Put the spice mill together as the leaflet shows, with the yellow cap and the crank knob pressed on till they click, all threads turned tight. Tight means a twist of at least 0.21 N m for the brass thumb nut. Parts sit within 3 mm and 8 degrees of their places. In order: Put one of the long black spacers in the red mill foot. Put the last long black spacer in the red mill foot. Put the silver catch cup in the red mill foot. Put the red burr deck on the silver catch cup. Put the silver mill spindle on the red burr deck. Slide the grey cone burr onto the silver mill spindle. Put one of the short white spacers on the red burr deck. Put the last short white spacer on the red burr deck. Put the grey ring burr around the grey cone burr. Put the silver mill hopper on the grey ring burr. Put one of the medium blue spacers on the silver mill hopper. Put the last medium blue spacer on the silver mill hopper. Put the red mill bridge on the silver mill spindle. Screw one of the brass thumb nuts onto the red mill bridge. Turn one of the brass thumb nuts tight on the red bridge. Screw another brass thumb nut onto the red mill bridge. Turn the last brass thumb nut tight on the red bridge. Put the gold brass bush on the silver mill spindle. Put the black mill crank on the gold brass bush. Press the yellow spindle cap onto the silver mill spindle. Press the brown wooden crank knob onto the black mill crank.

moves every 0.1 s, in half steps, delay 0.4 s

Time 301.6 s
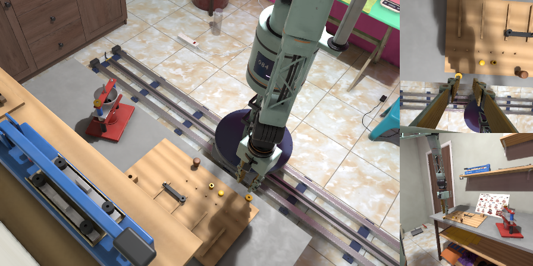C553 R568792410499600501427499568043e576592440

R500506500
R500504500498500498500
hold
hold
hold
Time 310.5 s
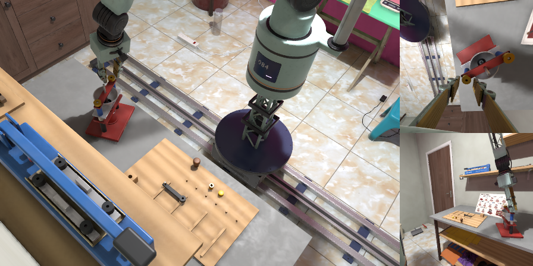C553 R429760512484596521420499439044e501578520

R500502496481500485500
R500500498482500487500
R500500498486500492500
hold
R500502498496500498500
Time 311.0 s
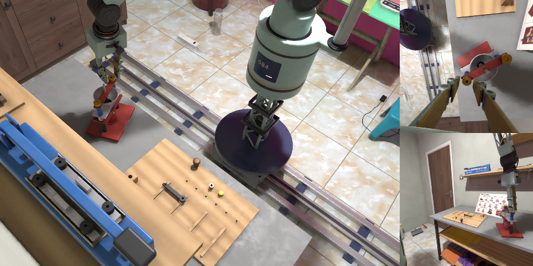C553 R429760512493599509420500440044e498579527

hold
R500500500
R500500500500500500494
hold
hold
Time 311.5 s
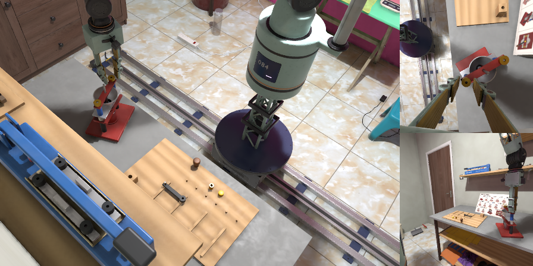C553 R429760511499600500420500440044e495580532

hold
R502500500500492500500
R500500500500462500500
R500500500500434500500
R500500500500422500500
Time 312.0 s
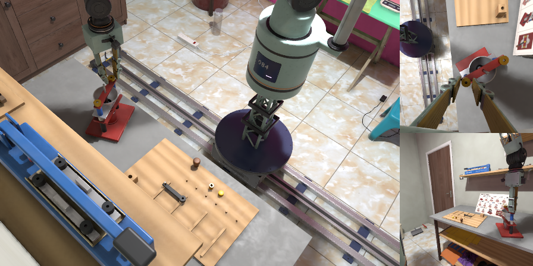C553 R429760511500600500420500440038e495580532

R500500500500420500500
R500500500500422500500
R500500500500450500500
R500500500500482500500
hold
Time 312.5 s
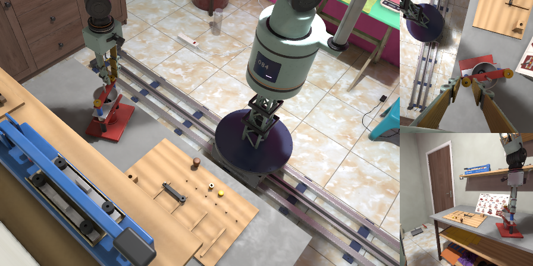C553 R429760511500600500451500413038e495580532

R500500500500500500479
hold
R500502500
hold
R500502500500504500500
